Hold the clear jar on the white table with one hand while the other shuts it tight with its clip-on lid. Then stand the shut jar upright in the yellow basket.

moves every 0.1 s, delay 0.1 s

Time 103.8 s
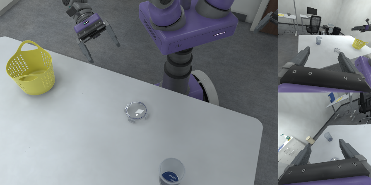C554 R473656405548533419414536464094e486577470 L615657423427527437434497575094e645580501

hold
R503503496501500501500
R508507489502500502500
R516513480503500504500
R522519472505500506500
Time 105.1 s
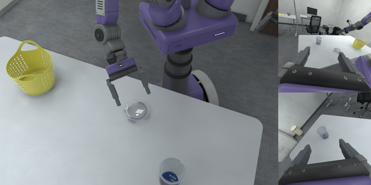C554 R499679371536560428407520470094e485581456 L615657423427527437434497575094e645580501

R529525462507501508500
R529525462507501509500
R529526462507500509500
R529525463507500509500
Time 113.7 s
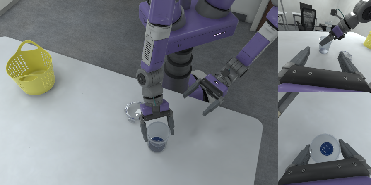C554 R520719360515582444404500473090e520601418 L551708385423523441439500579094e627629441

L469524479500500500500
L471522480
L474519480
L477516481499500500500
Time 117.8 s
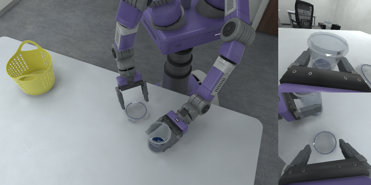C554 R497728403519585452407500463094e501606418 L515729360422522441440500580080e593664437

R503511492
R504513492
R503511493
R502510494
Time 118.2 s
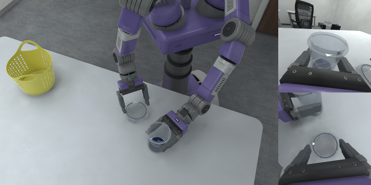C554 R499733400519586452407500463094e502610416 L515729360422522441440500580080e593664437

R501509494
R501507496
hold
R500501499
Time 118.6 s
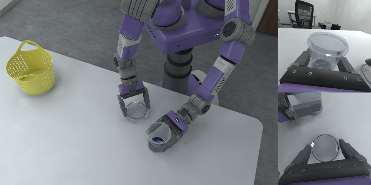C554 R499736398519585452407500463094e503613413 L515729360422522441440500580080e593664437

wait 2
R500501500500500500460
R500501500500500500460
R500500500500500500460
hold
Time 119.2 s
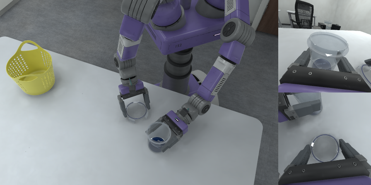C554 R499736398519585452407500463094e503614413 L515729359422522441440500580080e593664437

R500500499500500500460
R500500499500500500490
R500494500500500500490
R500484500500500500490
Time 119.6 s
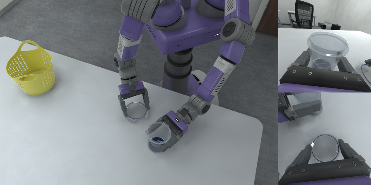C554 R499736398519585452407500463089e503614413 L515729359422522441440500580080e593664437

R502473497
R504465492501499500500
R507459485501498500500
R510456480500497500500
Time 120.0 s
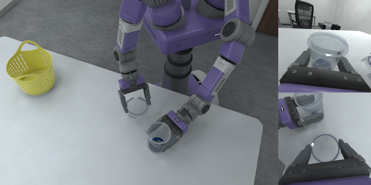C554 R500723396519586452407500463089e504602420 L515729359422522441440500580080e593664437

R513456477500496500500
R516457474500495500500
R518465468500495500500
R521479461500495500500
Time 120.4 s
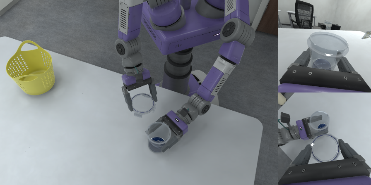C554 R506705386522586453410500457089e502586436 L515729359422522441440500580080e593664437

R524492457500495500500
R524498458500496500500
R521501462
R517504468
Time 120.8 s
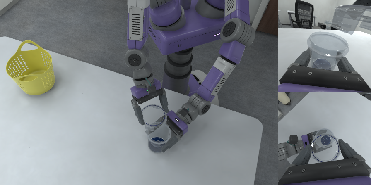C554 R516701368525586455413500451089e505586434 L515729359422522441439500580080e593664437

R513507477
R506510489
R501509497
R499506499
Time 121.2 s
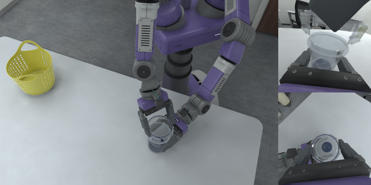C554 R520705360525586455413500451089e510591428 L515729359422522441440500580080e593664437

R500503500
hold
hold
hold
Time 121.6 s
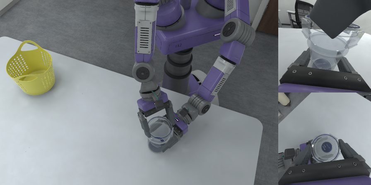C554 R520706360525586455413500451089e510592427 L515729359422522441440500580080e593664437

R499503503496500497500
R499507506492500494500
R498509505491500494500
R499509501492500496500 L500503501
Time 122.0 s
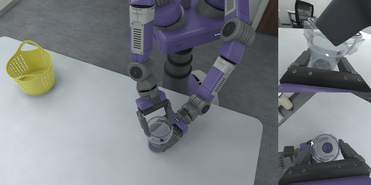C554 R520708362529581449413501451089e506593427 L515729359422522441440500580080e593664437

R501506496495500498500
R502503493499500500500
R505502491504500502500
R506502490506500503500
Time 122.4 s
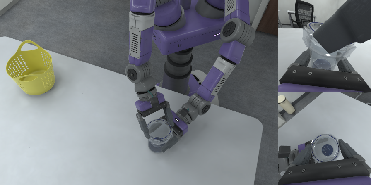C554 R520710361531578446413500451089e507596424 L515729359422522441439500580080e594664437

R507502490506499503500
R505501491505499503500
R502501494503500502500
R499501499501501502500
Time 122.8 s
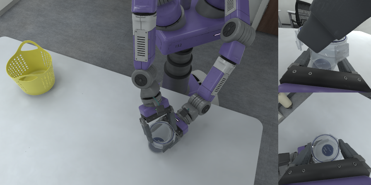C554 R522711357527584453413501451089e507597423 L516729359423522441439500579080e594664437

R497501505
R494500510
R492499512
R492500513
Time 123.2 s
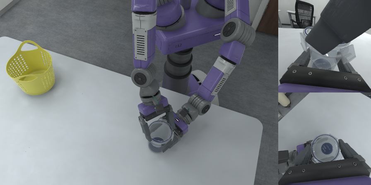C554 R521711360526584453413500451089e507596424 L516729359422522441439500580080e594664437

R494501511501500500500
R495502510
R496501506500500500500
R499500500497500498500
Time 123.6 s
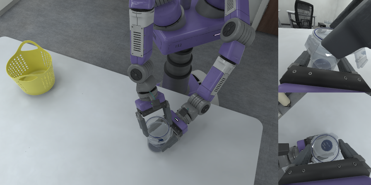C554 R518711364526584453413500451089e506595425 L515729360422522441440500580080e593664437

R502501496495500496500
R504502494493500496500
R503503493494500497500
R504502492496500498500
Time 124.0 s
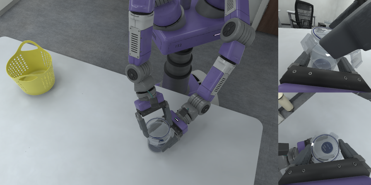C554 R519712363530579447413500451089e507596424 L515729360422522441440500580080e593664437

R504502492
R504502493501500500500 L500503500
R503502495503500502500
R503503497505500503500
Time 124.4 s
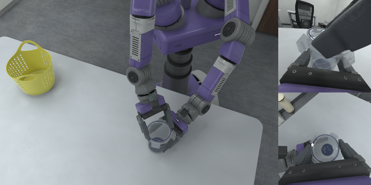C554 R520712360530579447413501451089e507598422 L516729359422522441439500579080e593664437

R502503498506500503500
R501504499506500503500
R500505500506500503500
R499506501505500502500
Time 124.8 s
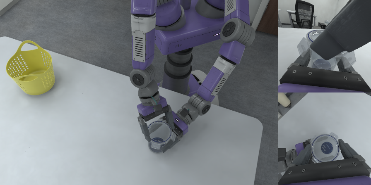C554 R521713360526585454413500451089e507598423 L516729359422522441439500579080e593664437

R499509501
R499510501501500501500
R499511501
R499510501 L499503502501500500500
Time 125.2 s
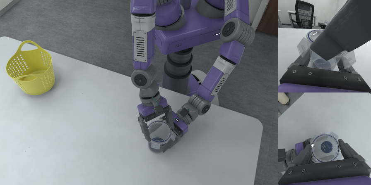C554 R520713361525586455413500451089e506598423 L516729359423522441439500579080e593664437

R499506501
R499502501501500500510
R499501501
hold
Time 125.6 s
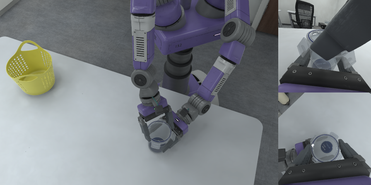C554 R520713361525586455413500451089e506597423 L516729359423522441439500579080e593664437

hold
hold
hold
R500499500
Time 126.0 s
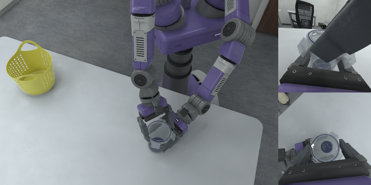C554 R520714361525586456413500451094e506597423 L515729359423522441439500579080e594664437

R500495499
R501490497499500499500
R503490493
R505493491
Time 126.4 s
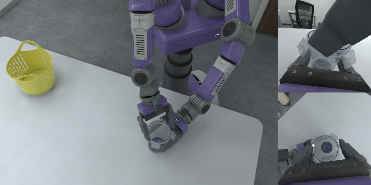C554 R521711360526585455413500451094e505596424 L515729359423522441439500579080e594664437

R506496490
R505498491
R504499493
R502500495
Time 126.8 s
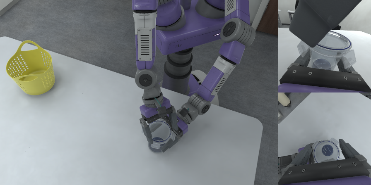C554 R523709356526585455413500451094e507596424 L515729359423522441439500579080e594664437

R501500497
hold
hold
hold
R503502495
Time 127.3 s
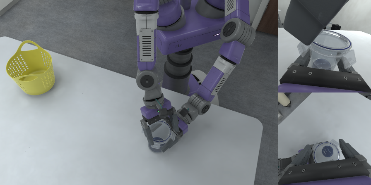C554 R523709355526585455413500451094e508597423 L515729359423522441439500579080e594664437

R505504490
R504507493500500501500
R500509499
R497509503
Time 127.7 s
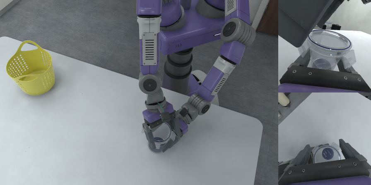C554 R525711353525586455413500451094e510599421 L515729359423522441439500579080e594664437

R497508505e489505499
R497506505 Le496500500
R496504506
R496497507
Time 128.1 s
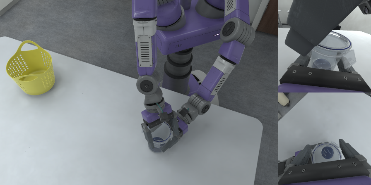C554 R523714355525586455413500451094e506600421 L515729359423522441439500579080e593663437

R496491508
R493489511
R491491515
R489494518
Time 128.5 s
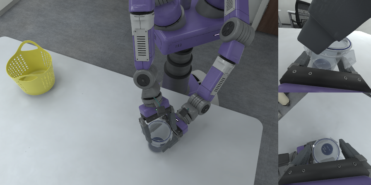C554 R521710359525586455413500451094e504597424 L515729359423522441439500579080e593663437

R489499519
R491504516
R494506511
R497509505
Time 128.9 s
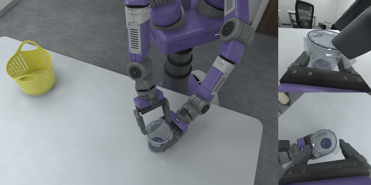C554 R517710366525586455413500451094e502594427 L515729359423522441439500579080e593663437

R500510500
R502508496
R504506494
R505506490498500499500
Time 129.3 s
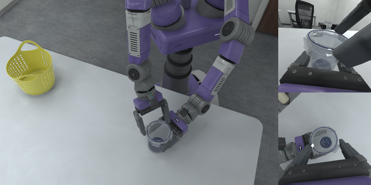C554 R517714366525586455413500451094e503595425 L515729359423522441439500579080e593663437

R506503488497500498500
R505502490
R504501493498500499500
R502501496
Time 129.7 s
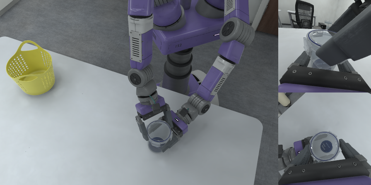C554 R519715362527584452413500451094e505598423 L515729359423522441439500579080e593663437

R502500498
R501500498
hold
hold
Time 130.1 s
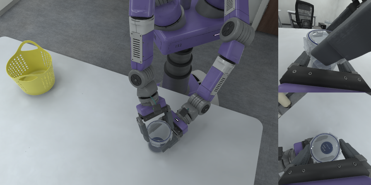C554 R520715361527583452413500451094e506599422 L515729359423522441439500579080e593663437

hold
R500500500500500500460 L500503501501500500514
R500500500500500500460
R500500500500500500460
R500500500500500500460
R500500500500500500490
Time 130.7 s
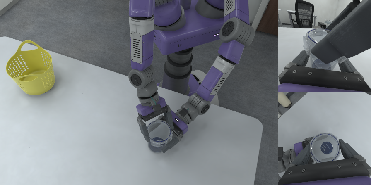C554 R520715361527583452413500451091e506599422 L515729360423523441439500579094e593663437

R500500500500500500490
R500494500500500500490 L504499503
R499484500 L512498509
R498473501500501500500 L518496514
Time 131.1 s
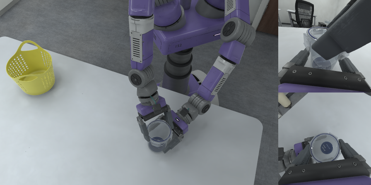C554 R520713361527583452413500451091e505598422 L516729361423523441439499579094e593663437

R495464503500502500500 L521494516
R487463508500504500500 L522490517
R476469513500507500500 L522483517
R467477519500510499500 L519480515
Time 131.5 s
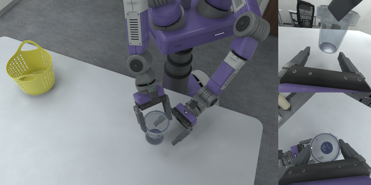C554 R516699363525583450411500455091e500589433 L526726368423523441439499579094e603655435

R459483523500513499500 L515482511
R455486525500514500500 L509488507
R453487526500515500500 L503494503
R454488526500515500500
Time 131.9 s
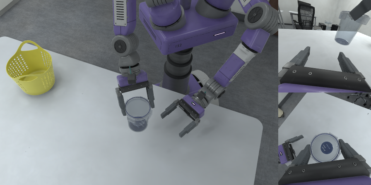C554 R498692373515583446404500473091e495582445 L531719372423523441439499579094e611646435

R453488526500515500500
R453488526500514500500
R453487527500514500500
R453488527501515500500
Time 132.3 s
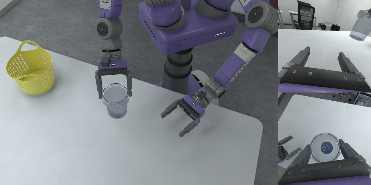C554 R478686385504583444400500494091e491577458 L531719372423523441439499579094e611646435

R453488527501515500500
R453487526500515500500
R453487527500515501500
R453487527500515500500
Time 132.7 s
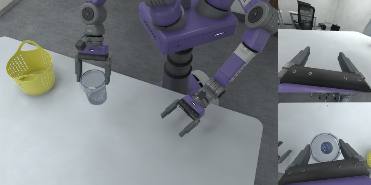C554 R458681396491583445401501516091e490575468 L531719372423523441439499579094e611646435

R454488527500515500500
R453488527500515500500
R453488527500514500500
R453487527500514500500
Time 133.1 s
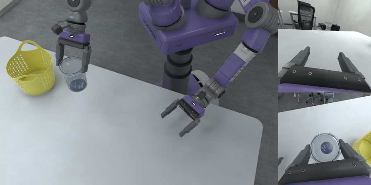C554 R439676408480583448407501537091e490574474 L531719372423523441439499579094e611646435

R454487528501515500500
R454487528501515500500
R454488528500515501500
R454490527500516501500
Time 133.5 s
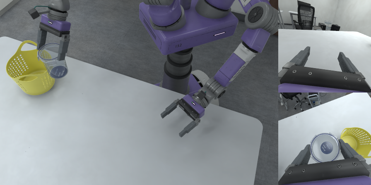C554 R419670421469583454417501556091e490574474 L531719372423523441439499579094e611646435

R455493527500517500500
R457496526500517500500
R459499525500518500500
R461500524500518501500
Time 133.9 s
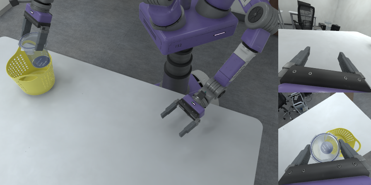C554 R400667432459583463434501575091e486577469 L531719372423523441439499579094e611646435

R463501523500518501500
R470502519500515500500
R478502514500511500500
R485501510501507501500
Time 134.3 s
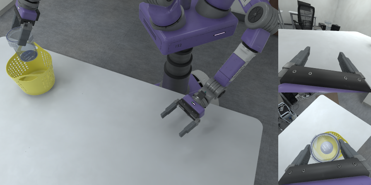C554 R386668441452583473453501588091e480582461 L531719372423523441439499579094e611646435

R491500506500504501500
R496500503500502500500
R498500502500501500500
hold
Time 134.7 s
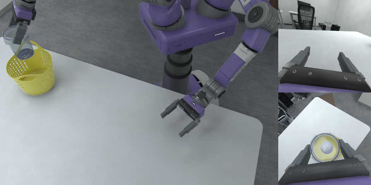C554 R383668443450583477459501591091e478584459 L531719372423523441439499579094e611646435

R499499500
hold
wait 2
R500511500
R500522499
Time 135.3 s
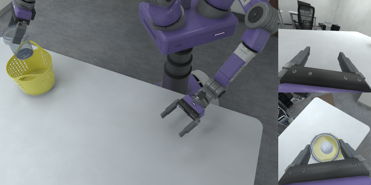C554 R382668444450583477459500591091e478585459 L531719372423523441439499579094e611646435

R500534498
R500540498
R500545500
R500547500
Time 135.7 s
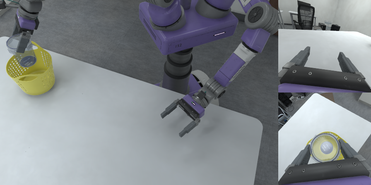C554 R382681443450583477459501591091e473589456 L531719372423523441439499579094e611646435

R501548501
R501547500
R500540500
R500532500
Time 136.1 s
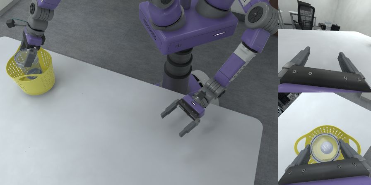C554 R382702443450583477459501591091e464599454 L531719372423523441439499579094e611646435

R500522500
R500514500
R500509500
R501508500
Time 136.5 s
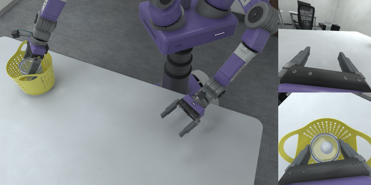C554 R382712443450583477459500591091e460606452 L531719372423523441439499579094e611646435

R500505500
hold
hold
hold
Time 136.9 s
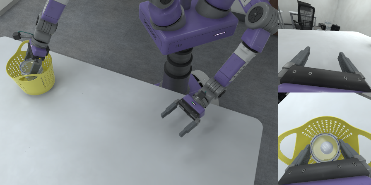C554 R382714443449583477459500591091e459608451 L531719372423523441439499579094e611646435

R500502500500501499510
hold
R501498501500500500500
R503490501
R504481501
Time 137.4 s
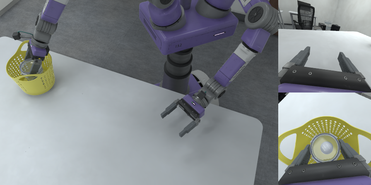C554 R382714443449583477459500591093e459607452 L531719372423523441439499579094e611646435

R505477502
R505476502
R506473503
R507467503
